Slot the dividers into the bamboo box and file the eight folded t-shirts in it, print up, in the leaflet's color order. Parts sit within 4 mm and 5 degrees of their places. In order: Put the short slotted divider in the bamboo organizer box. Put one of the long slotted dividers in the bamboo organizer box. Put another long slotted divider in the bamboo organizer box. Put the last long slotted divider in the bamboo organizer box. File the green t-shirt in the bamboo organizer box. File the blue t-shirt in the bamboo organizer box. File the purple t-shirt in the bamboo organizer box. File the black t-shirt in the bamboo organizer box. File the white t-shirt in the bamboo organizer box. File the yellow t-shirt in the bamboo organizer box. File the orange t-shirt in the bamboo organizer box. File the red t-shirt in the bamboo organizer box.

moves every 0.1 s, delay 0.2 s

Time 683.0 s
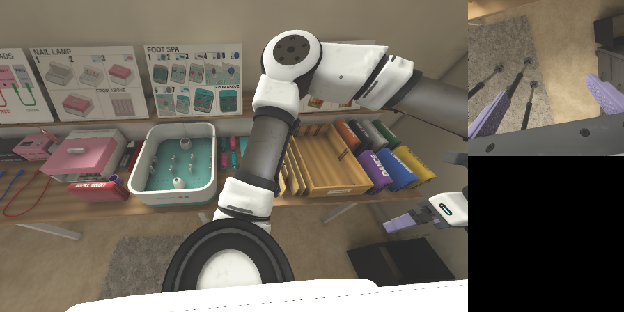C552 R602593274500600500600500508110e525532322

hold
B500499500
B501496499
B501492498
B502487497
B502483496
B503479495
B503475494
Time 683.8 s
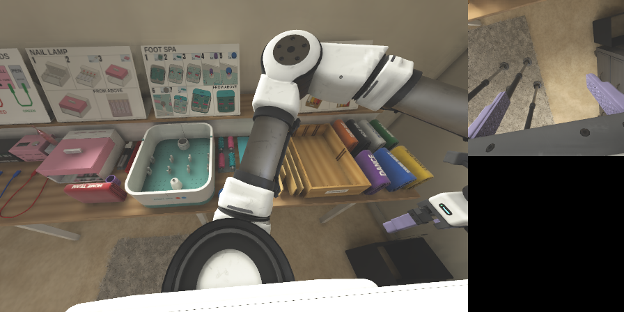C552 R602593274500600500600500508110e527532322

B503471493
B504468492
B504465491
B505462490
B505460490
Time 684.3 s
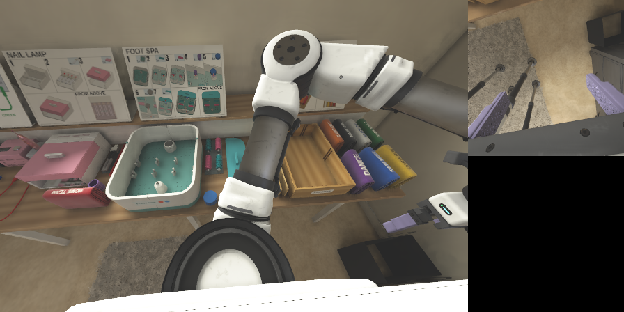C552 R602593274500600500600500508110e525532322

B505458490
B505457489
B505455489
B506454489
B506454489
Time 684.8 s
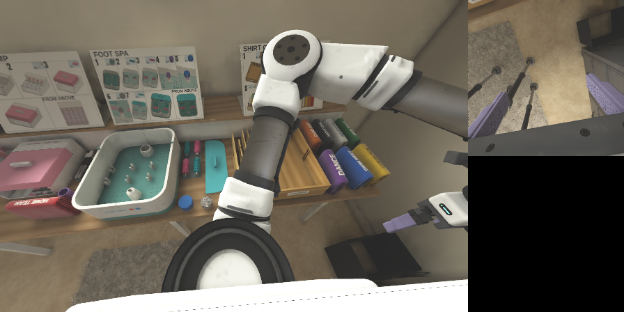C552 R602593274500600500600500508110e525532322

B506454488
B505454488
B505455489
B505456489
B505458490
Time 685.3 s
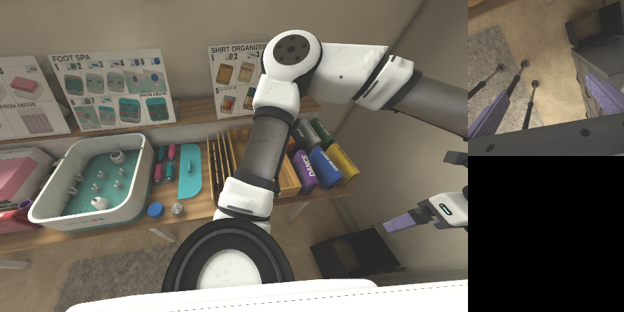C552 R602593274500600500600500508110e525532322

B505459490
B505462491
B504464491
B504468492
B504471493
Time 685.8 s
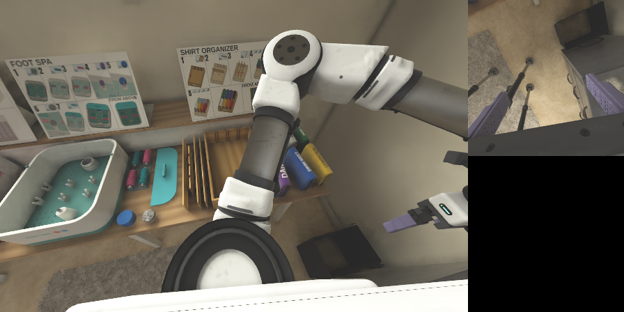C552 R601593274500600500600500508110e525532322

B503475494
B503478494
B502482495
B502486497
B501491498
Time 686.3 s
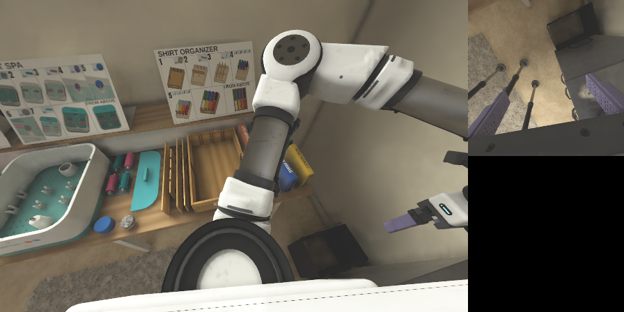C552 R601593274500600500600500508110e525532322

B501495499
hold
hold
hold
R486501503e491513511
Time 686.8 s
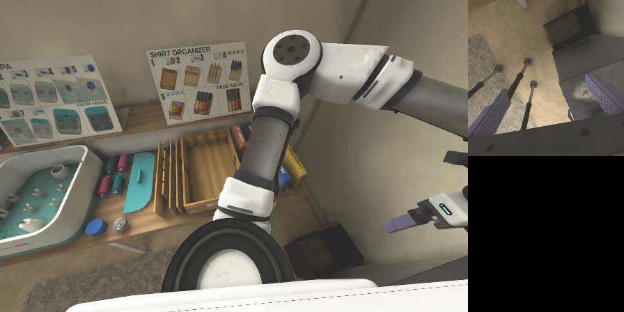C552 R602593274500600500600500508110e525532322

R472502507499499500500e480529522
R457503511e468538527
R449503514499499500500e456532523
R446503514499498500500
R445503514498498500500
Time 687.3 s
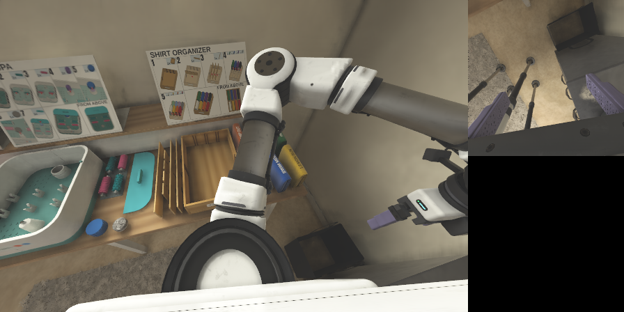C552 R588594277501600499600499509110e513544331

R444504514
R444504514498499501500
R444504514498498501500
R444503514
R444503515499498501500
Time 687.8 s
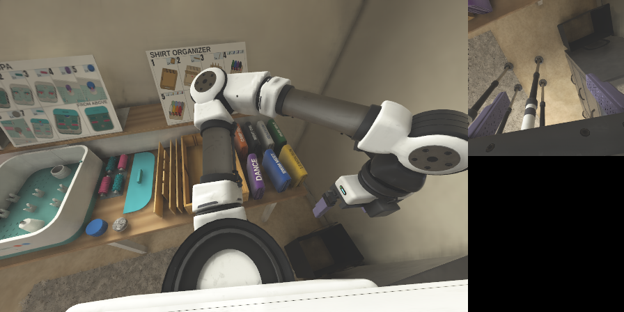C552 R563596283502600497599499511110e487551333

R445503515498498501500e427516471
R453503513e436511468
R472501507e464505479
hold
hold
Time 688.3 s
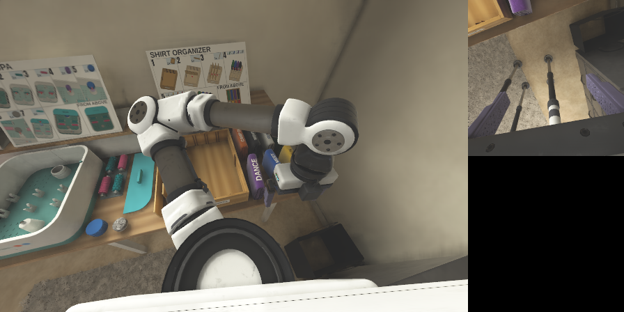C552 R534598291502600494599499515110e449563321

hold
hold
R491501509499500500500e482495486
R480502519499499500500e464490469
R469503527e455494458
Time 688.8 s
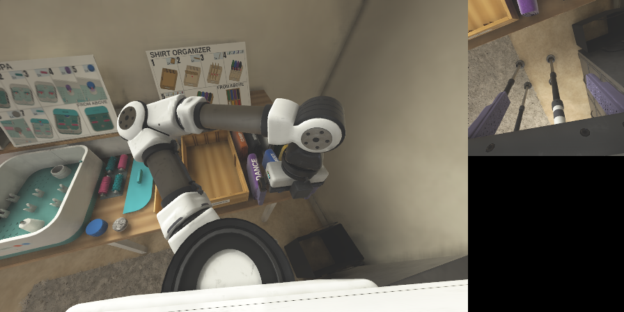C552 R533598291501600494599500514110e449562321

R463504531499499500500e456497453
R459504533499499500500e459497449
R457504531499498500500e464496449
R454504527499498500500e470494448
R452504524e475490447
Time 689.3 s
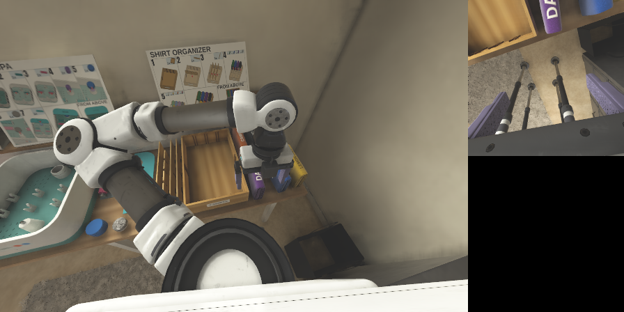C552 R517599304502600492599500516110e428560299

R450503519499499500500e480492448
R449503514499498500500e484492449
R447503510499498500500e487495450
R447503506499499501500e491492452
R447503502499499501500e495492454
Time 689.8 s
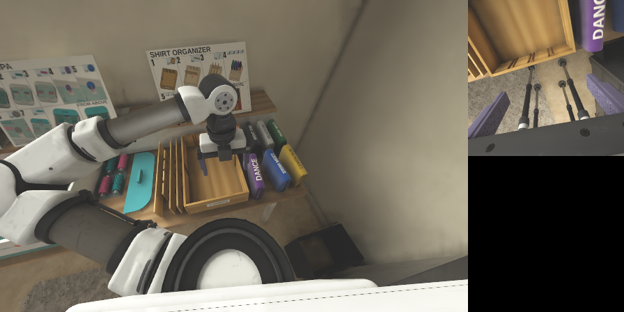C552 R492601315503599489598499519110e416557272

R447502499499498501500e495500457
R446502497499498500500e498498458
R446503497499499500500e501494462
R447503497499499501500e502496469
R449502497499499501500e501503476
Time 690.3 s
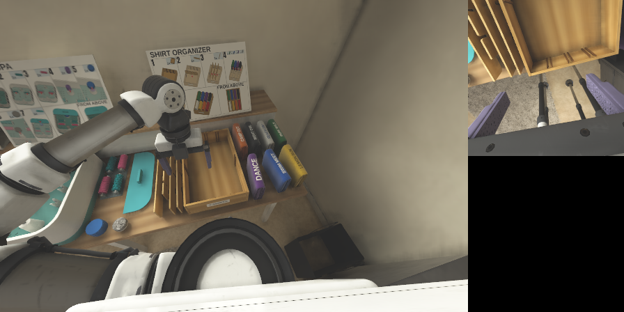C552 R464603316504599487598499522110e413555249

R458502497499499500500
R469502498499499500500
R484501499
R494500500
hold
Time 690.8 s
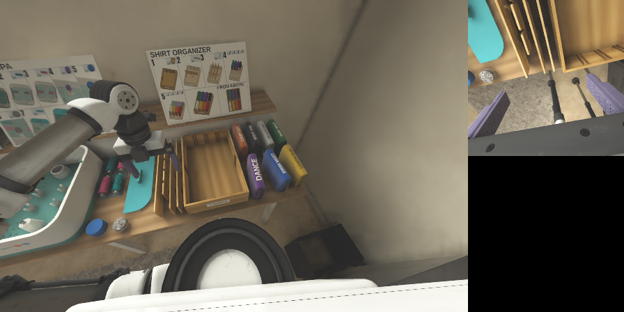C552 R440604314504599485597499523110e413557236

hold
hold
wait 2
R501500501
hold
hold
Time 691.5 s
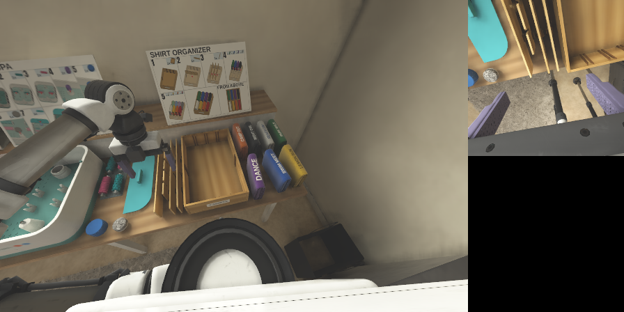C552 R439604314504599485597500523110e413556236

hold
R496508508501500501460
R491516519502500501460
R487524529504499501460
R484528535505499501460
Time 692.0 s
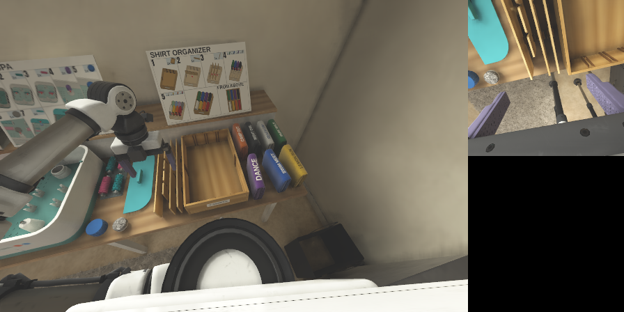C552 R437607318503599487597500524104e413558239

R483531538505500501460
R482532539505500502460
R482532539506499502460
R483530537506499502469
R486524530505500501500
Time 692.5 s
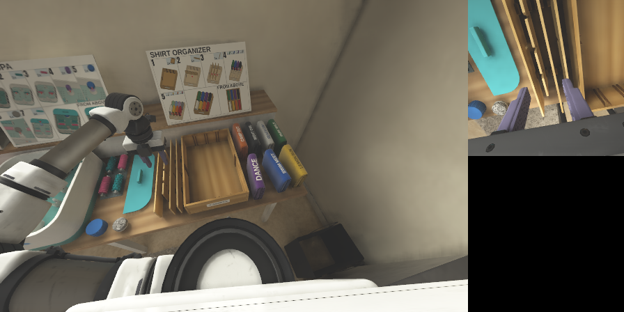C552 R429621335501600494597500525040e411565249

R490518522503500501500
R494509512502500501500
hold
hold
R500500500
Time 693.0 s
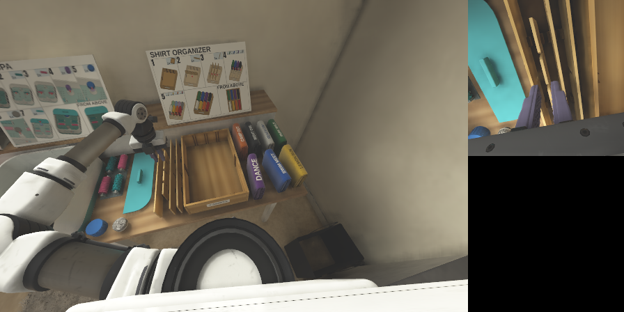C552 R424630346500600499597500525016e411572258

R500502500
R500512500
R500522501
R500528501
R500528500
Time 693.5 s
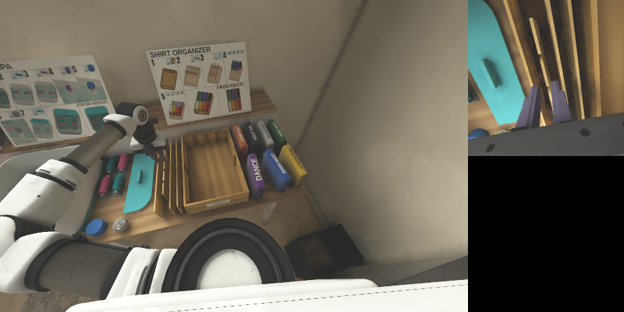C552 R424635346500600500597500525016e411574258

R500526499
R500521500
R500513500
hold
hold
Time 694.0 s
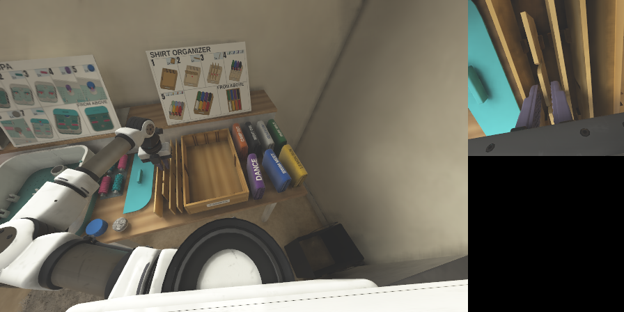C552 R424646346500600499597500525016e411579258

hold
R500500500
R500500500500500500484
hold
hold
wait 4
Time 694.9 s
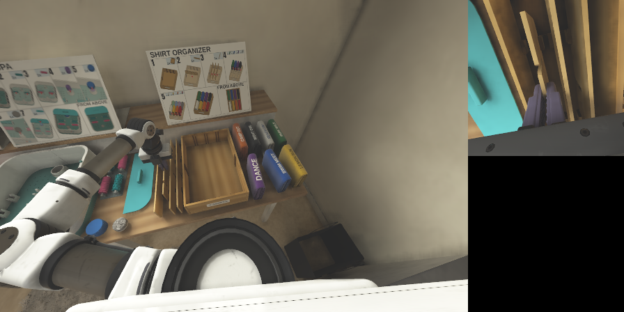C552 R423647346500600500597500525004e411580258

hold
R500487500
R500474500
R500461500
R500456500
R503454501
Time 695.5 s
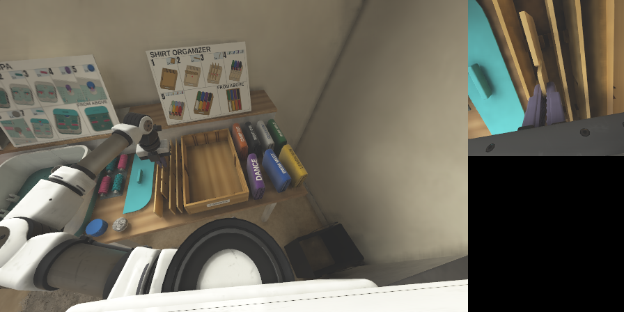C552 R424640346500600500597500525005e411577258

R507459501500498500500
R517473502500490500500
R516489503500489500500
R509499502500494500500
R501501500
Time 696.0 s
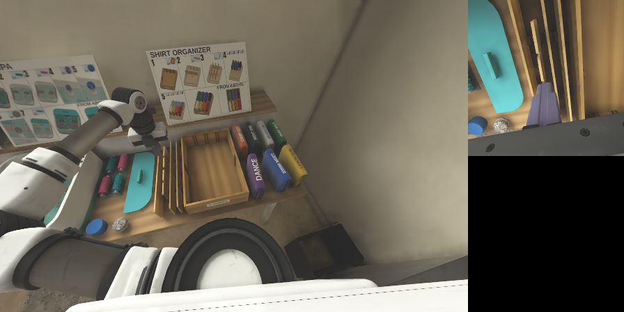C552 R428621347499600500594500533000e411566258

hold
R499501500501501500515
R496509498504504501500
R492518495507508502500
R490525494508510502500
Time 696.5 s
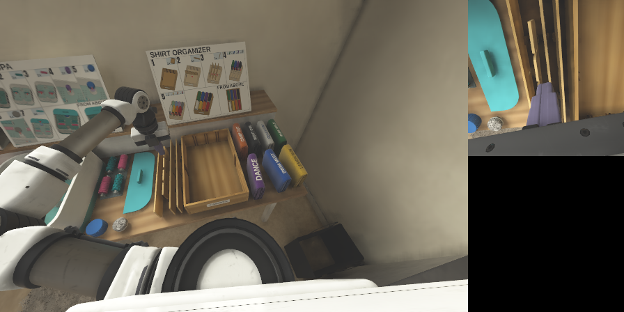C552 R428622347499600503594500534000e411567258

R491526496508509502500
R494526499505505501500
R498524500502502501500
R499520502
R500516502
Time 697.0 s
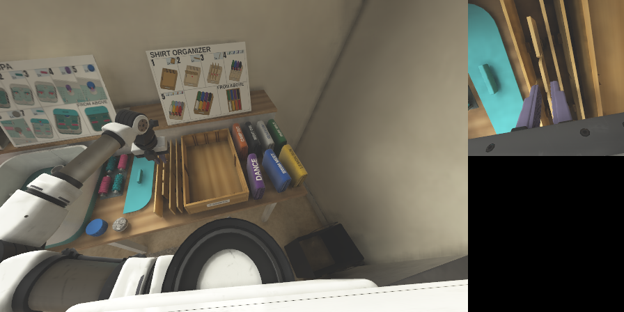C552 R425634345497599513597500522015e410574250

R500514502
R500513501
R500508501
hold
hold
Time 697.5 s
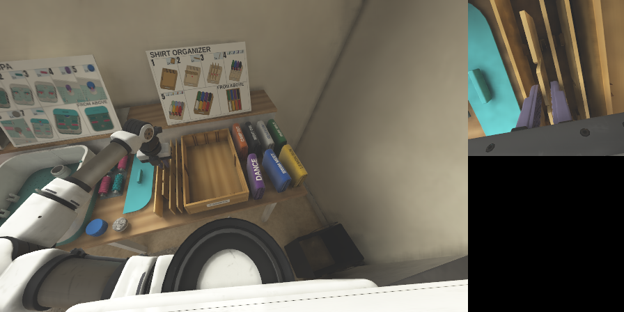C552 R425642346496599513598501522015e410578250

R500500500
hold
hold
R499500500
hold
hold
hold
R500500500500500500485
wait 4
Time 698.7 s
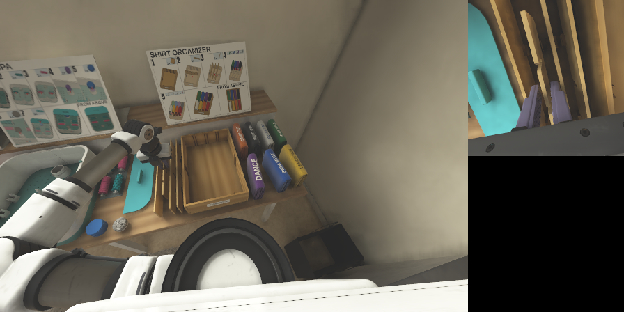C552 R424642346496599513598501522009e410578251

hold
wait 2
R500486499498500499500
R500471498495500498500
R500457498492500498500
R502454498491499498500
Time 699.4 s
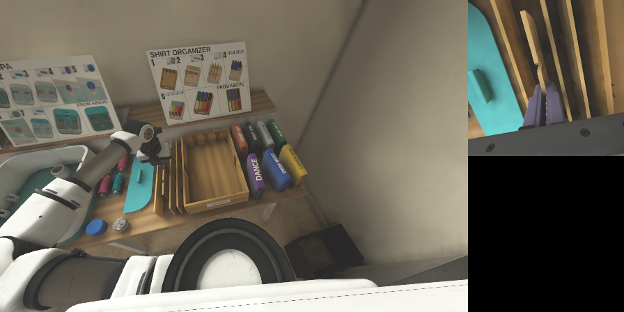C552 R424640346497599512598500522004e410577251

R511462500493494499500
R520475502496488500500
R527488504499480500500
R531497505500472501500
R532501505501465501500
